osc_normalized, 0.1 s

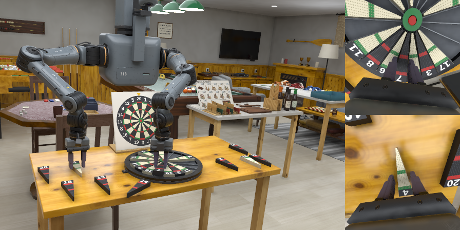R 387 -379 28, 0 0 -100, 4 -100 0, 42. L 546 -49 48, 2 -1 -100, 58 82 1, 31. Base. Camera 1705 -656 586, -85 48 -23, 47 88 7

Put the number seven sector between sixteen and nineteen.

[-0.001, -0.003, -0.011, 0.000, 0.000, 0.000, 0.10, 0.002, 0.000, -0.006, 0.014, 0.020, -0.001, 0.43, 0.000, 0.000, 0.000]
